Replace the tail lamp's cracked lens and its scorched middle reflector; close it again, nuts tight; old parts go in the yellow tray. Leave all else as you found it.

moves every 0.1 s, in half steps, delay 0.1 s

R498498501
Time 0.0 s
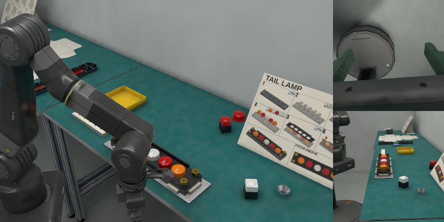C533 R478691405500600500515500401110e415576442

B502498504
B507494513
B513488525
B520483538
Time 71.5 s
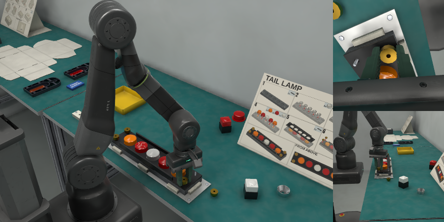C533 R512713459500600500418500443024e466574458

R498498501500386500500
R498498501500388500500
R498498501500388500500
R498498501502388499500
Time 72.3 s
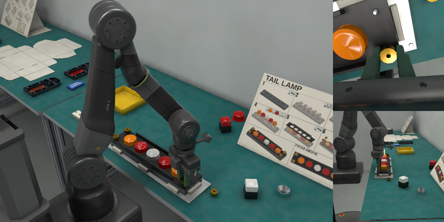C533 R512713459500600500573500431024e466573458

R498498501500386500500
R498498501502386499500
R500498500500388500500
R500498500500388500500
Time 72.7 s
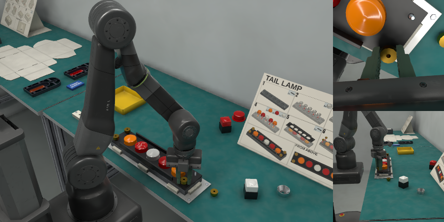C533 R512713460500600500600500498024e466573458

R500498500500388500500
R500498500500388500500
R498498501502388499500
R498498501502388499500
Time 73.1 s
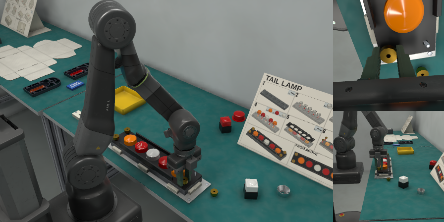C533 R512712460500600500569501572024e466573458

R500498500499386498500
R500498500499394498500
R498496501500434500500
R498492501500476500500
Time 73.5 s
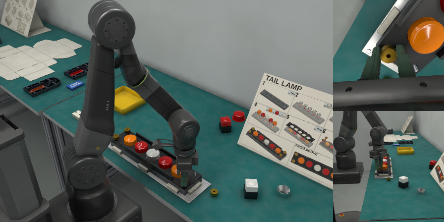C533 R512712460500600500494500600024e466573458

hold
hold
hold
R500480500
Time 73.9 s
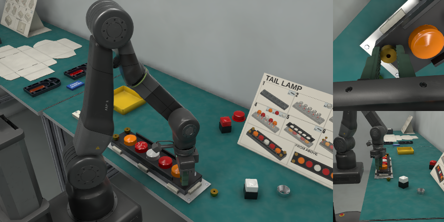C533 R512711460500600500484500599024e465573458

R501462498500506500500
R509460489500534500500
R519470480500564500500
R535482468500584500500
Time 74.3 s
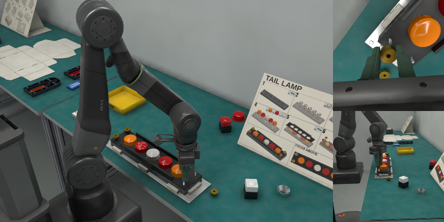C533 R514705458500600500501500600024e459571455

R542492457500596500500
R544504455500600500500
R539516460500598500500
R531530469498598501500
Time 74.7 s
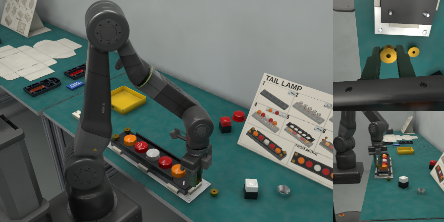C533 R522704449500600501566499575024e464572453

R523542477498598501500
R515548488500592500500
R507548494500580500500
R501538496500560500500
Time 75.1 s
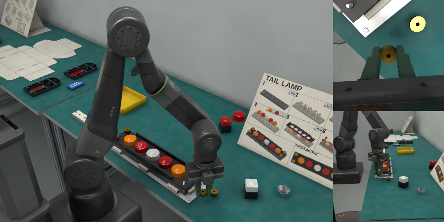C533 R527714445500600501599500516024e476576453

R499526498499540498500
R498512501499522498500
hold
hold
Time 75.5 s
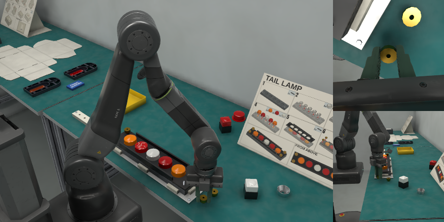C533 R527719445500600500599500490024e482579454

hold
R498512501
R498524499
R498524501
R498514501500500500513
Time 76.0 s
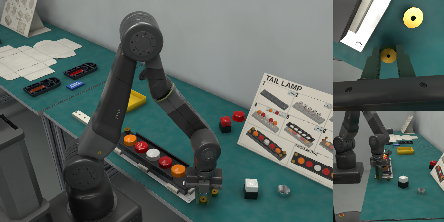C533 R527721445500600500599500490024e485580454

R498506501
hold
hold
hold
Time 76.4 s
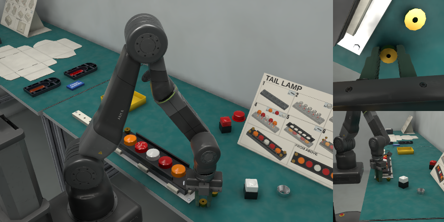C533 R527723445500600500599500490036e487581454

hold
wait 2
R498482501
R498460501500504500504
R494438508500524500500
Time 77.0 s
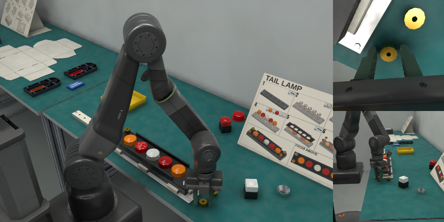C533 R527721445500600500599500490037e485581454

R486424516500548500500
R470420535500566500500
R457426553501578502500
R444440567501582502500
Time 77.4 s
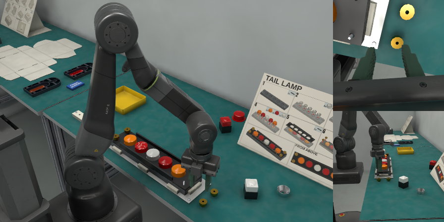C533 R523705450500600500588500453041e469574453

R440454575500580500500
R435468580500576500500
R433478583502572501500
R434484584502570501500
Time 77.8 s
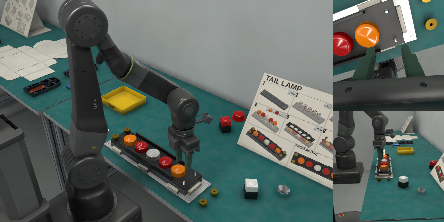C533 R510696466501600499548499412041e450570453

R434488584501568502500
R432494585501564502500
R432498585502562501500
R433498587502562501500
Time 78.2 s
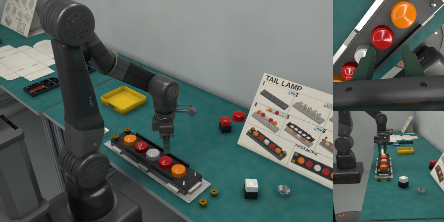C533 R496694484500600499501499400041e441569451

R433500587502562501500
R433504587502562501500
R432506585502562501500
R433506587501564502500
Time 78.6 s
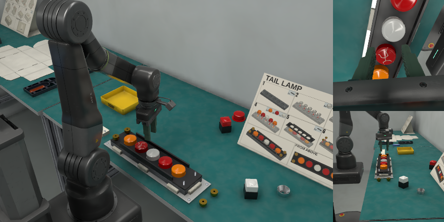C533 R480694504501600500451500413041e439569454

R433508587501566502500
R433514587502566501500
R434518584502568501500
R440524577501568502500
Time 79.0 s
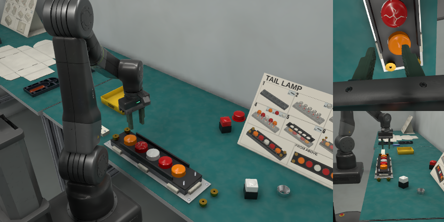C533 R466696522500600500415500447041e439570465

R450532566501564502500
R467534544502550499500
R482532524502534499500
R492520508
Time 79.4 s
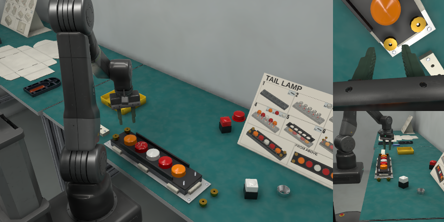C533 R458703533501600500402501482041e438573477

R499510502501504502500
hold
hold
R499500498
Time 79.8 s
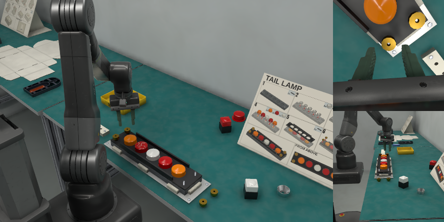C533 R457704533500600500401500484041e438573478

hold
hold
hold
R501498498
hold
R501500498
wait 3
R499512498
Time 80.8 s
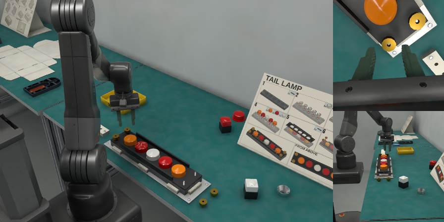C533 R458704533500600500401500484041e438573478

R499528498
R499534498
R500532500
R499526498
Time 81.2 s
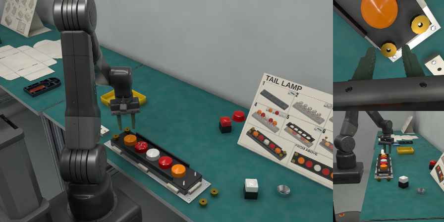C533 R457710533500600500401500484041e438575483

R499520498
R499510498
hold
hold
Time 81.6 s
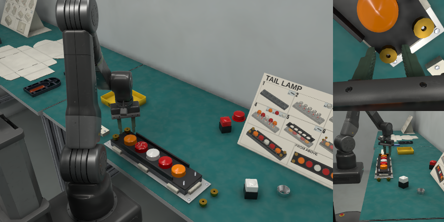C533 R457714533500600500401500484041e438577487

R501498498500500500460
hold
hold
R500500500
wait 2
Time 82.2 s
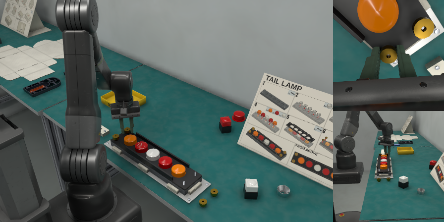C533 R457714533500600500401500483025e438577487

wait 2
R500500500502454499500
R500500500502408499500
R499500498500390500500
R499500498500388500500
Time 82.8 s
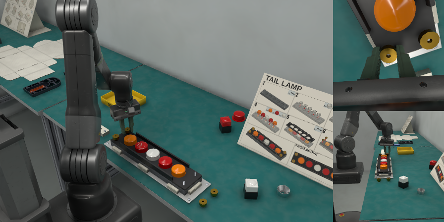C533 R457714533500600500423500436024e438577487

R499500498500388500500
R499500498500388500500
R499500498500388500500
R499500498500388500500
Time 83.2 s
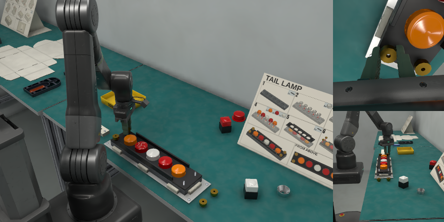C533 R457714533500600500486500401024e438577487

R499500498500388500500
R499500498502388499500
R499500498502388499500
R499500498502388499500
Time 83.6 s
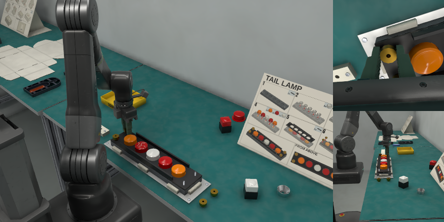C533 R457714533500600500563500423024e438577487

R499500498502388499500
R499500498502388499500
R499500498502386499500
R499500498500386500500
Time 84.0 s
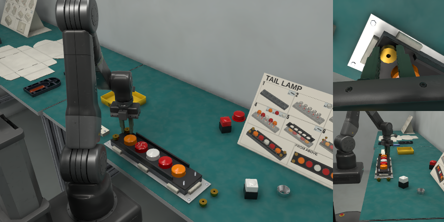C533 R457714533500600500600500495024e438576487

R499500498500388500500
R499500498500388500500
R499500498500388500500
R499500498500388500500
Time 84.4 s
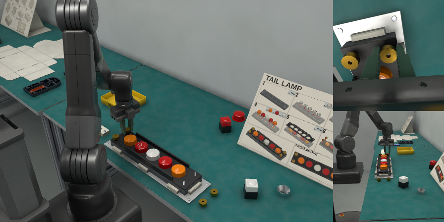C533 R457714533500600500571500571024e438577487

R499500498502388499500
R499500498502388499500
R499500498500388500500
R499500498500388500500
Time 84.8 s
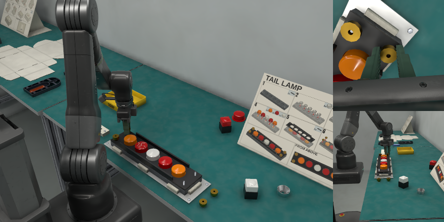C533 R457713533500600500485500599024e438576487

R499500498500388500500
R499500498500388500500
R499500498500388500500
R499500498500394500510
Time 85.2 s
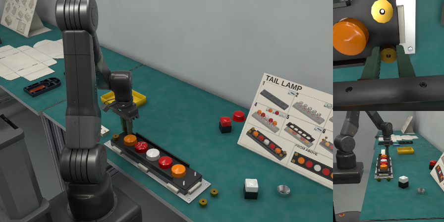C533 R457713533500600500417500556024e438576487

R499500498500434500509
R499500498500476500500
hold
hold
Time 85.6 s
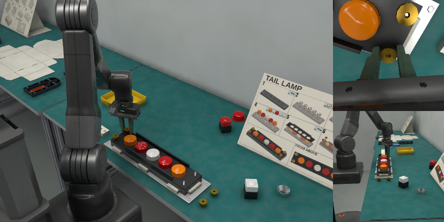C533 R457714533500600500404500529032e438576487

hold
R502498499500508500500
R502498499500546500500
R500500500502588499500
R499500498502608499500
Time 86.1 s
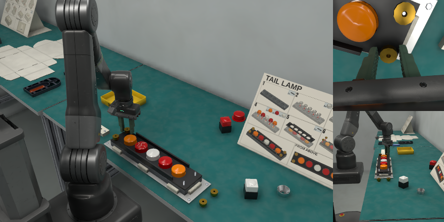C533 R457713533500600500413500550033e438577487

R499498498501612502500
R502498499501612502500
R502500499500612500500
R499500498500612500500
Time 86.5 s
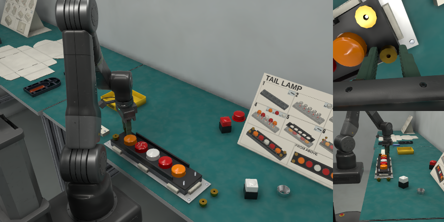C533 R457713533500600500468500595033e438576487

R499500498500612500500
R499498498500614500500
R499498498500614500500
R499500498500612500500
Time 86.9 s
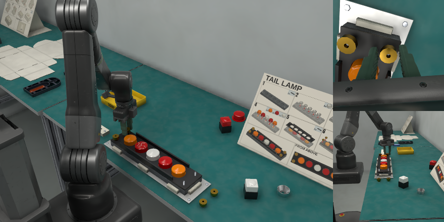C533 R457714533500600500549500587033e438576487

R502500499501612502500
R502500499501612502500
R500498500500612500500
R499498498500612500500
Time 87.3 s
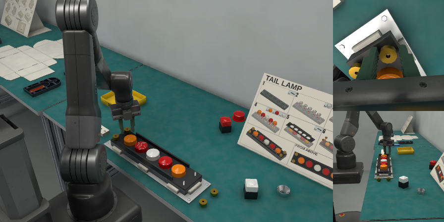C533 R458714533500600500598500522033e438576487

R499498498500612500500
R501500498501612502500
R500500500501612502500
R499500498500614500500
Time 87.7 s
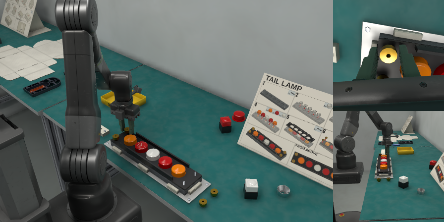C533 R457713533500600500582500443033e438576487

R499500498500612500500
R499500498500612500500
R502498499500612500500
R500498500500612500500
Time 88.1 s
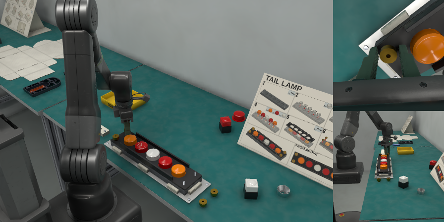C533 R457714533500600500513500401033e438576487

R499498498501606502500
R499500498501566502500
R501500498500524500500
hold
